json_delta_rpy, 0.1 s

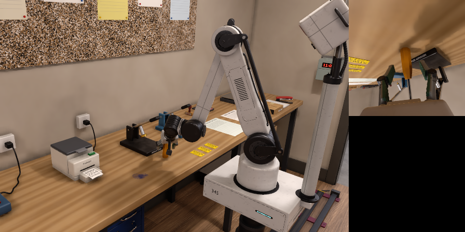R 45 -508 63, -42 -52 -75, 78 -62 0, 70. Base. Camera 1157 442 751, -73 -59 -33, -64 77 4

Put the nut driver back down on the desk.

{"arm": {"position": {"x": 10.9, "y": 13.7, "z": 8.6}}}
